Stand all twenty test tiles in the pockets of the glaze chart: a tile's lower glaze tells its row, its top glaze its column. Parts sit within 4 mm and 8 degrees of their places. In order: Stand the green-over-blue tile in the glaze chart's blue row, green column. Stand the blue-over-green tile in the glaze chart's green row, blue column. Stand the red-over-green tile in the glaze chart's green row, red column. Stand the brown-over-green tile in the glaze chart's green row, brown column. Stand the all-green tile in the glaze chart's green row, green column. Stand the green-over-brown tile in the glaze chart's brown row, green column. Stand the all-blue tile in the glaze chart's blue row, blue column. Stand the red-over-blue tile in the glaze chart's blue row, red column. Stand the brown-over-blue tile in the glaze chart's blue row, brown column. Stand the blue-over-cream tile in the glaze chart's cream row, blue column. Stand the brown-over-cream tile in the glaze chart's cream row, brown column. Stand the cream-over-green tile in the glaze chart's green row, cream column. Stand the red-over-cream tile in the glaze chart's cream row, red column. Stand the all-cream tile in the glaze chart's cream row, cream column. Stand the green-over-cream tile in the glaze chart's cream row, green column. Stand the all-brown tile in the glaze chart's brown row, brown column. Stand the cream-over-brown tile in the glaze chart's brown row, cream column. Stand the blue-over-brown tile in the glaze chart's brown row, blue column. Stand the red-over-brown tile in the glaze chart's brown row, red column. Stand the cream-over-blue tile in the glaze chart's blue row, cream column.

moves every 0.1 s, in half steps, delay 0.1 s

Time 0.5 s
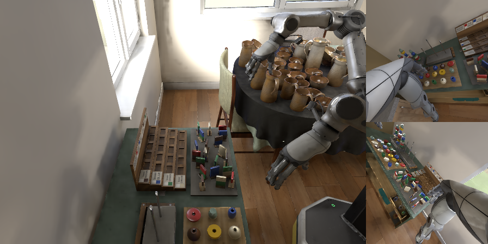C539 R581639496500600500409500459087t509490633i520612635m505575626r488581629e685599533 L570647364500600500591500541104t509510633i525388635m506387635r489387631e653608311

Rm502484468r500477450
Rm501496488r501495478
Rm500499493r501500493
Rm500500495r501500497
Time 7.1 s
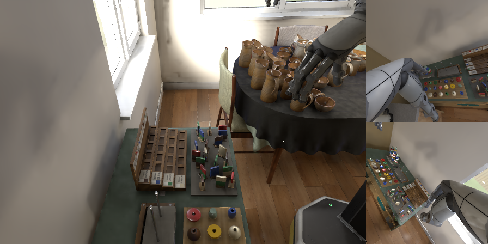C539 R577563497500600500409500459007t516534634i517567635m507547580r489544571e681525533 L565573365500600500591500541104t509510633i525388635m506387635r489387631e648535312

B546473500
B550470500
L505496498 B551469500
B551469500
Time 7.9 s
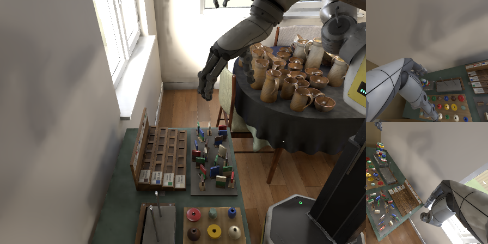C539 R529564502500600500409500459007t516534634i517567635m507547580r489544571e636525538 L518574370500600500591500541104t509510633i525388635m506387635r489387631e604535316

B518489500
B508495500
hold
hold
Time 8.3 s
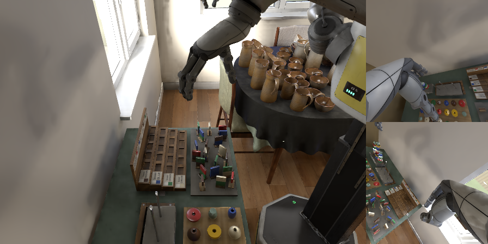C539 R522564503501600500409500459007t516534634i517567635m507547580r489544571e627525539 L510574371501600500591500541104t509510633i525388635m506387635r489387631e594534317

hold
hold
hold
hold
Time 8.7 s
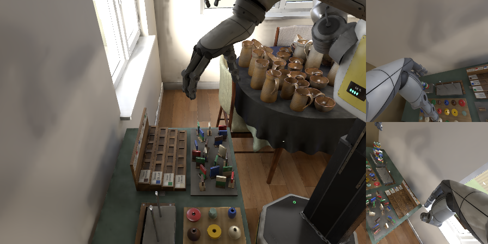C539 R523564503500600500409500459007t516534634i517567635m507547580r489544571e626525539 L511574371500600500591500541104t509510633i525388635m506387635r489387631e594535318

hold
hold
hold
hold
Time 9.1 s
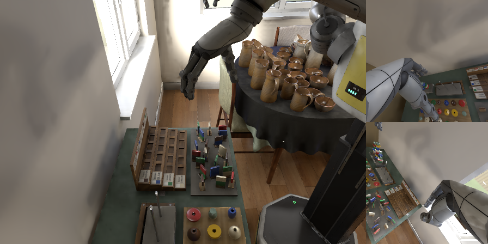C539 R523564503500600500409500459007t516534634i517567635m507547580r489544571e627525539 L511574371500600500591500541104t509510633i525388635m506387635r489387631e594535317

R499500497
R495506493500496500500
R491512482502490501500e477502502
R487522467502482501500e466502501
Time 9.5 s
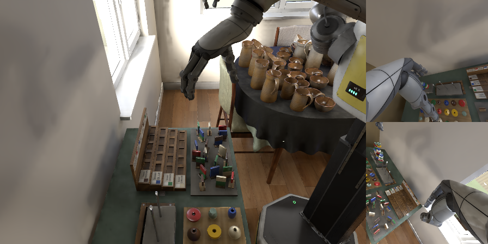C539 R522565502500600500410500457007t516534634i517567635m507547580r489544571e626525539 L511574371500600500591500541104t509510633i525388635m506387635r489387631e594535318

R482532454501474503500e453504502
R474544443501468503500e443510504
R469558434498462504500e431516505
R467572424496458505500e421524507
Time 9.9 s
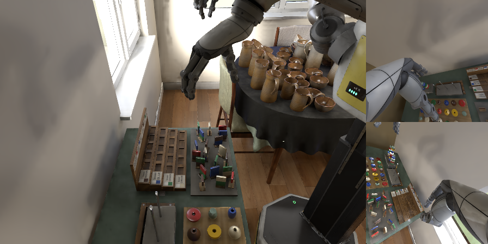C539 R516573492499600501420500440007t516534634i517567635m507547580r489544571e617526539 L511574371500600500591500541104t509510633i525388635m506387635r489387631e594535318

R469582416492456507500e416534508
R474592410490454511500e412546509
R481602406485454513500e411562510
R487608407481456516500e412578513
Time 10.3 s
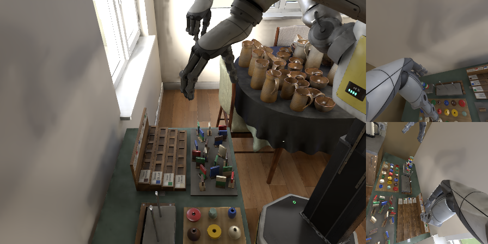C539 R509594472494600493448491415007t516534634i517567635m507547580r489544571e597535541 L511574371500600500591500541104t509510633i525388635m506387635r489387631e594535318

R492614410479460516500e416594517
R498618417475468519500
R503622428473476520500e443626521
R511622441472484522500e464640525
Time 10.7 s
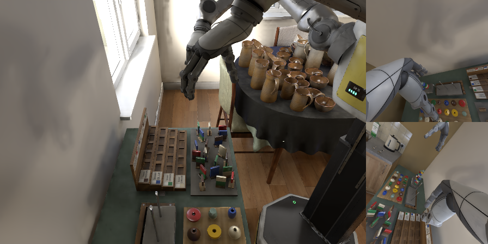C539 R507616455487596477470474408007t516534634i517567635m507547580r489544571e585550544 L511574371500600500591500541104t509510633i525388635m506387635r489387631e594534317

R511620459474496525500e485652526
R497608474480510533500e506660525
R466586492487528540500e518664518
R436560514500544542500
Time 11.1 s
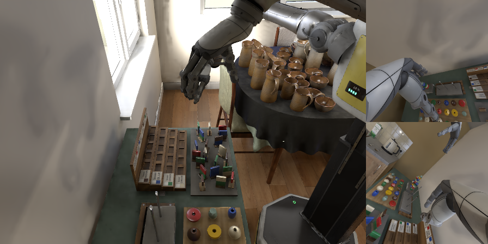C539 R505639447468587462477454414007t516534634i517567635m507547580r489544571e581579549 L511574371500600500591500541104t509510633i525388635m506387635r489387631e594534317

R425548535514552536500e522644491
R434548550524552525500e523636480
R458564560533548509500e525634470
R486574562536542495500e530632461
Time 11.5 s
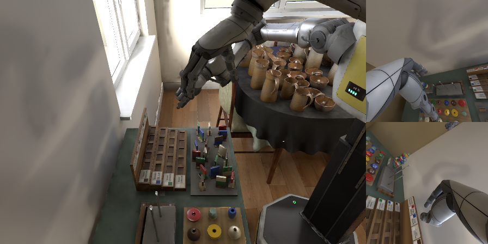C539 R489651456442580487458456421007t516534634i517567635m507547580r489544571e586609548 L511574371500600500591500541104t509510633i525388635m506387635r489387631e594534317

R505570560529540485500e534630452
R513552551513538482500e537628442
R514528545498540481500e537620436
R514516545486544482500e536608429
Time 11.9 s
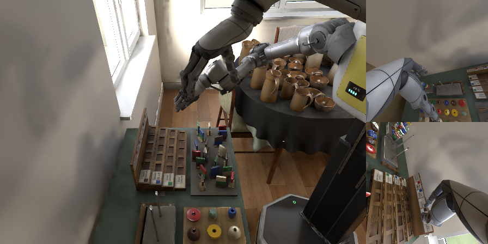C539 R490664469451586514433473431007t516534634i517567635m507547580r489544571e594635540 L511574371500600500591500541104t509510633i525388635m506387635r489387631e594535318

R520516547482544482500e537596427
R528522549480542482500e540586426
R535528548481540480500e537576427
R539534543481536480500e534564430
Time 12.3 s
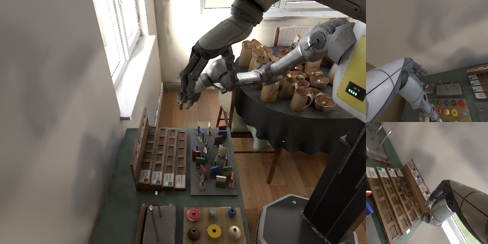C539 R495669480468594513413476457007t516534634i517567635m507547580r489544571e603655526 L511574371500600500591500541104t509510633i525388635m506387635r489387631e594534318

R542536538483532481500e530554432
R544534532485528480500e528546438
R545532526487524481500e522536444
R540530519488520483500e519528451
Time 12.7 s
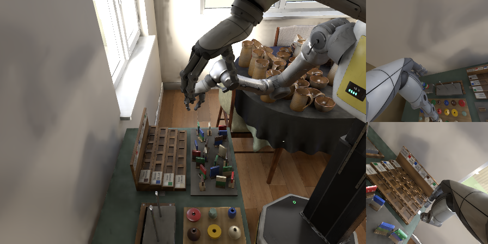C539 R504677487484599506403486480007t516534634i517567635m507547580r489544571e612667513 L511574371500600500591500541104t509510633i525388635m506387635r489387631e594535318

R535526515489518486500e513522460
R529520509493514488500e508516469
R522512506495508491500e503510479
R513504502e499506488
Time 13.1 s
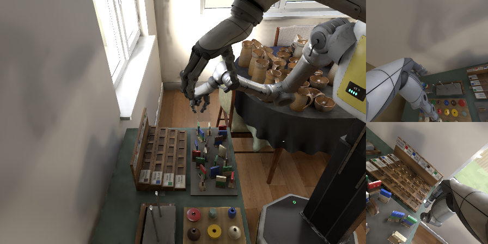C539 R511683490494600500400494492007t516534634i517567635m507547580r489544571e616672504 L511574371500600500591500541104t509510633i525388635m506387635r489387631e594535318

hold
hold
hold
hold
R498508499500502500500
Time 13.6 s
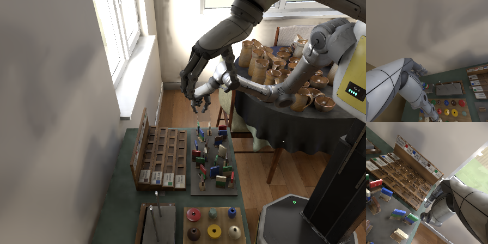C539 R512684490496600500400496492007t516534634i517567635m507547580r489544571e617672503 L511574371500600500591500541104t509510633i525388635m506387635r489387631e594535318

R494524499
R494546499
R496562498
R501556498
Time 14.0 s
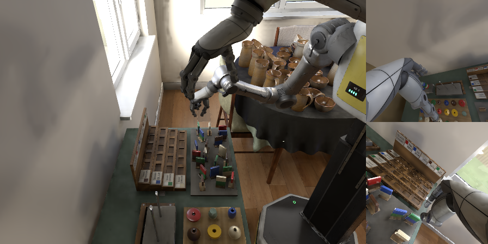C539 R510691490496600500400496493007t516534634i517567635m507547580r489544571e618673502 L511574371500600500591500541104t509510633i525388635m506387635r489387631e594535318

R503536499
R504516500
hold
R503498499
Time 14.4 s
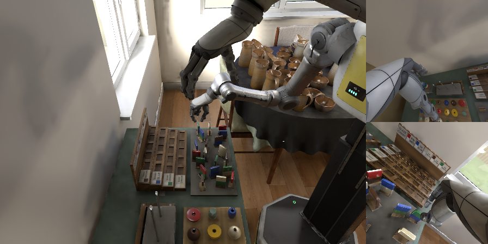C539 R510698490496600500400496493007t516534634i517567635m507547580r489544571e621674499 L511574371500600500591500541104t509510633i525388635m506387635r489387631e594535318

hold
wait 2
R503508499
R503518499i500498500
R503526499t500504500i500495500
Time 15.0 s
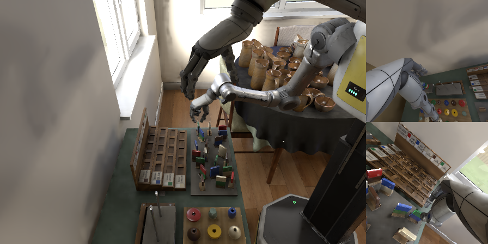C539 R510699490496600500400496493007t516534634i517567635m507547580r489544571e621674499 L511574371500600500591500541104t509510633i525388635m506387635r489387631e594535318

R501526498499500502500
R501522498i501495500
R503516499t501503500i501495500
R503510499t501503500i501495500
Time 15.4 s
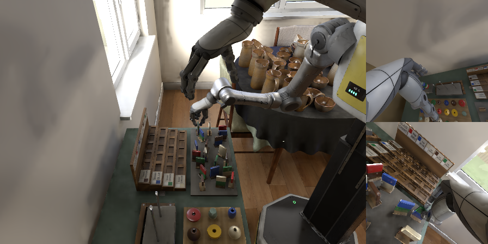C539 R510705490495600499400495493000t516537634i517561636m507547580r489544571e622675498 L511574371500600500591500541104t509510633i525388635m506387635r489387631e594535318

R503506499t500499500i500496500
Rt500504499i500494498m500500499r500500499
Rt501510497i502489496m500500497r500500497
Rt501516495i502487494m500500496
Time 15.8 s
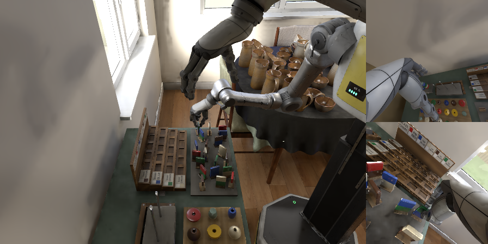C539 R510706490495600499400495493000t516537634i518558636m507547580r489544571e623675497 L511574371500600500591500541104t509510633i525388635m506387635r489387631e594535318

Rt501515495r500500497
R501496498t501515495i502486494m500500497r500500497
R496488498t501515495m500500497r500500497
R486476498500502500500t501514495m500500497r500500497
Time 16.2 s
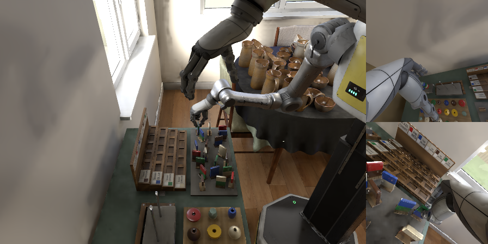C539 R510706490495600499400495493000t517539634i518558635m507547575r489544567e623675497 L511574371500600500591500541104t509510633i525388635m506387635r489387631e594535318

R462466495500504500500t501514495m500500497r500501497
R436462494500504500500t501514495m500500497r500501497
R415462492500506500500t501514496m500500497r500501497
R406466493500508500500t501514496m500500497
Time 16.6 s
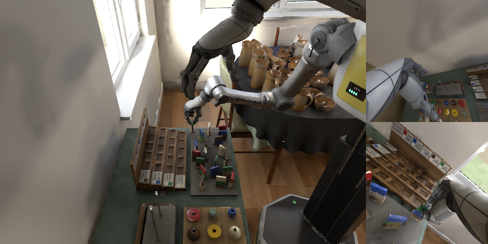C539 R500700489496600499400496496000t517539634i518558635m507547571r489545563e613674497 L511574371500600500591500541104t509510633i525388635m506387635r489387631e594535318

R402470491502508501500t501514495m500501497r500501498
R402474491502508501500t501514495
R404478492502506501500t501514495r500501499
R409484492500506500500t501514495
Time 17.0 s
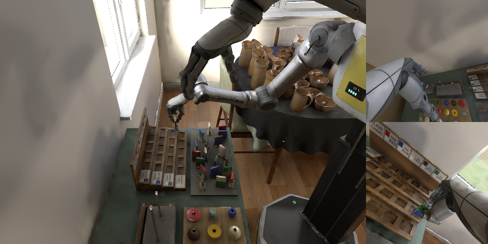C539 R479695488497600500400497502000t517539634i518558635m507548568r489546560e592670493 L511574371500600500591500541104t509510633i525388635m506387635r489387631e594535318

R426492493500506500500t501514495
R450500494t501514495
R475506497501502503500t501514495
R490508497501502503500t501514495
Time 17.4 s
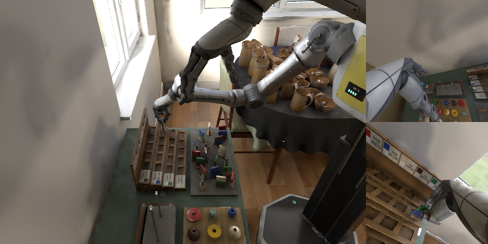C539 R464694486498600499400498504000t517539634i518558635m507548568r489546560e577664489 L510574371500600500591500541104t509510633i525388635m506387635r489387631e594534318

R500506500t501514495
Rt501514495
R503498499t501514495
Rt501514495
Rt501514495
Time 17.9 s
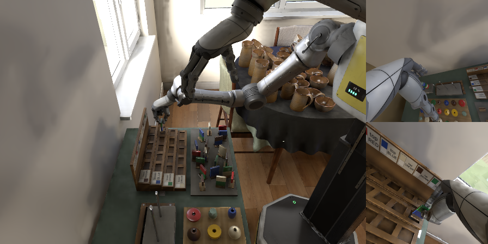C539 R463696487497600500400497505000t517539634i518558635m507548568r489546560e576663488 L511574371500600500591500541104t509510633i525388635m506387635r489387631e594534318

R505500498501500503500t501514495
R508504497t501514495
R506506496t501514496
R503506499t501514496
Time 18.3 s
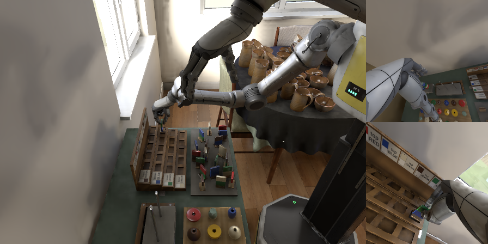C539 R463697486496600500400496505000t517539634i518558635m507548568r489546560e577664488 L511574371500600500591500541104t509510633i525388635m506387635r489387631e594534318

R503506499t501514495
R503508499t500511496i502489496
R503508499t500504499i501496499
R504506500t500499500i500501500
